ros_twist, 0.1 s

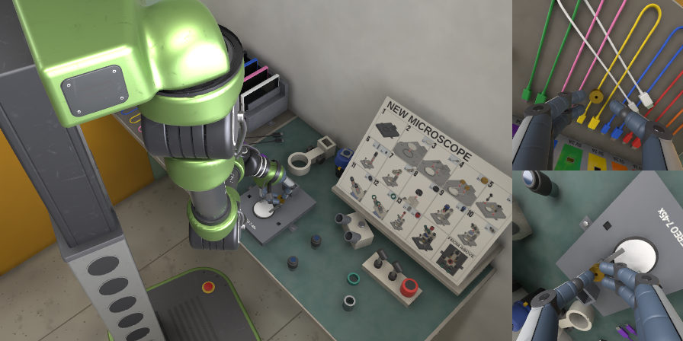R 390 52 789, 27 -10 -96, -88 38 -29, 8, tips 0 -13 143, 12 11 145, -12 12 145. L 254 641 770, 0 0 -100, -60 80 0, 33, tips 0 26 146, 12 -24 146, -12 -25 147. Base. Camera -59 -692 1991, 28 56 -78, 89 -45 0

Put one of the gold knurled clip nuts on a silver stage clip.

right_twist: {linear: {x: -0.013, y: -0.005, z: -0.020}, angular: {x: 0.00, y: 0.00, z: 0.00}}
right_gripper: {position: 0.000}
right_thumb: {thumb_x: 0.000, thumb_y: 0.000, thumb_z: 0.000}
right_index: {index_x: 0.000, index_y: 0.000, index_z: 0.000}
right_middle: {middle_x: 0.000, middle_y: 0.000, middle_z: 0.000}
left_twist: {linear: {x: 0.000, y: 0.000, z: 0.000}, angular: {x: 0.00, y: 0.00, z: 0.00}}
left_gripper: {position: 0.033}
left_thumb: {thumb_x: 0.000, thumb_y: 0.000, thumb_z: 0.000}
left_index: {index_x: 0.000, index_y: 0.000, index_z: 0.000}
left_middle: {middle_x: 0.000, middle_y: 0.000, middle_z: 0.000}
cmd_vel: {linear: {x: 0.000, y: 0.000}, angular: {z: 0.00}}
